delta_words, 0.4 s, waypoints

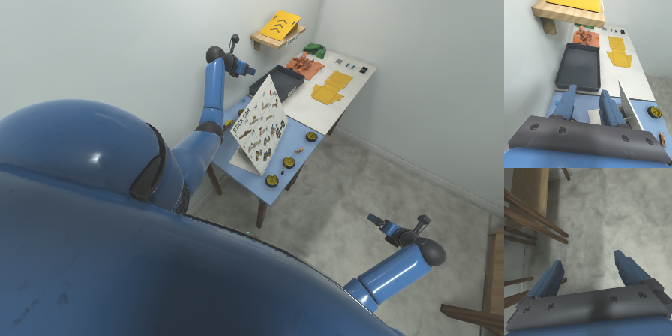R 558 740 158, 17 83 53, 86 14 -49, 94. L -15 466 831, 55 55 63, 74 1 -67, 44. Base. Camera 1556, 0 86 51, 100 0 0

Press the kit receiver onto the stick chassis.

R right 0 L right 81 up 48 away 7 tipaway 1 cw 1 B500500500
